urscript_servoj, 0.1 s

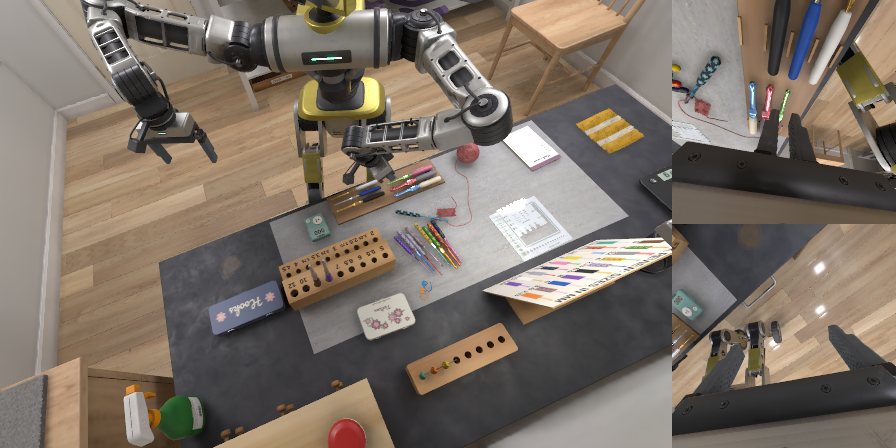R joints -7 112 19 123 -66 88 -143, 323 -336 254, 0 0 -100, 0 -100 0, 110. L joints 93 24 -117 128 93 -91 37, 236 159 61, -20 44 -88, -91 -42 -1, 14. Torso joints 348. Base. Camera 822 113 835, -47 -12 -87, -6 99 -10
servoj([-0.1215, 1.9507, 0.3381, 2.1438, -1.1449, 1.5318, -2.4889]) # right
rq_move(0) # right
servoj([1.6182, 0.4267, -2.0434, 2.2269, 1.6292, -1.5858, 0.6483]) # left
rq_move(223) # left
set_torso([0.348])
set_base([0.000, 0.000, 0.0000])

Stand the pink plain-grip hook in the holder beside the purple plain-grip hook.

servoj([-0.1225, 1.9516, 0.3384, 2.1437, -1.1446, 1.5313, -2.4887]) # right
servoj([1.6180, 0.4247, -2.0426, 2.2240, 1.6316, -1.5875, 0.6417]) # left
